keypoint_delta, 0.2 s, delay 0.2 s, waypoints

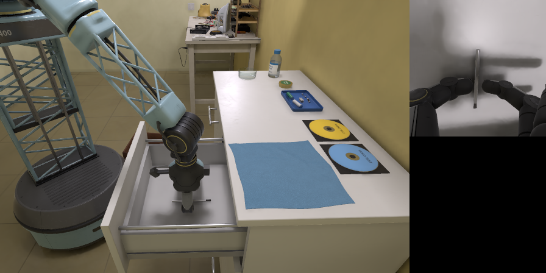R -52 599 532, 0 99 14, -3 -14 99, 13, tips 0 -20 157, 30 123 159, 0 17 160, -30 122 159. Camera 1216, 0 56 83, 100 0 0

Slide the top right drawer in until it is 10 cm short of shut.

R495465500501499505501500496t500500500i500503498m500500500r500502498
